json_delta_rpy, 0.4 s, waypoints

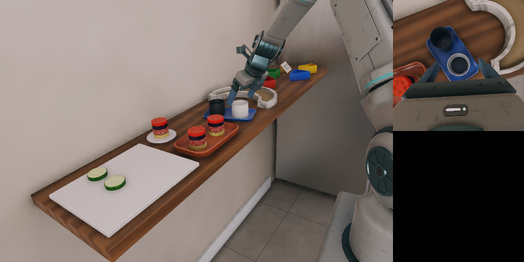R 553 -452 71, 50 -16 -85, -31 -95 0, 97. Camera 115 419 414, 54 -73 -43, -83 -56 -10

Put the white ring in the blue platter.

{"arm": {"position": {"x": -32.2, "y": 10.3, "z": 56.7}, "grip": 0.91}}
